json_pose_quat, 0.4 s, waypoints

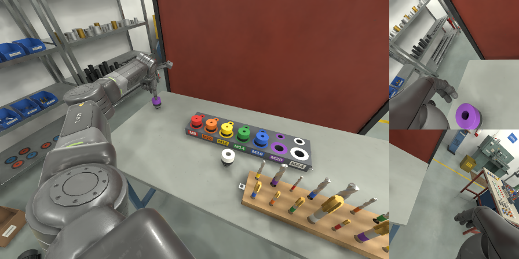R 326 -507 355, 0 0 -100, 100 0 0, 96, tips 15 -12 123, 21 106 124, 4 106 125, -13 107 122, -28 104 102. L 439 770 99, 0 -1 -100, -36 -93 1, 62, tips 15 -8 125, 24 -85 125, 6 -86 126, -10 -40 66, -22 -39 59. Base. Head 46 41. Camera 70 61 536, 50 54 -68, 71 -70 -3
{"right": {"position": [0.326, -0.507, 0.355], "rotation": [0.001, 0.707, 0.707, 0.001], "gripper": 0.096, "thumb": [0.015, -0.012, 0.123], "index": [0.021, 0.106, 0.124], "middle": [0.004, 0.106, 0.125], "ring": [-0.013, 0.107, 0.122], "little": [-0.028, 0.104, 0.102]}, "left": {"position": [0.439, 0.770, 0.099], "rotation": [0.005, 0.983, -0.184, 0.001], "gripper": 0.062, "thumb": [0.015, -0.008, 0.125], "index": [0.024, -0.085, 0.125], "middle": [0.006, -0.086, 0.126], "ring": [-0.010, -0.040, 0.066], "little": [-0.022, -0.039, 0.059]}, "base": [0.000, 0.000, 0.000], "head": [0.797, 0.715]}

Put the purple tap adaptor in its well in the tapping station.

{"left": {"position": [0.443, 0.769, 0.073], "rotation": [0.000, 0.983, -0.184, -0.003], "thumb": [0.015, -0.009, 0.125], "index": [0.024, -0.083, 0.125], "middle": [0.006, -0.084, 0.126]}, "head": [0.796, 0.715]}
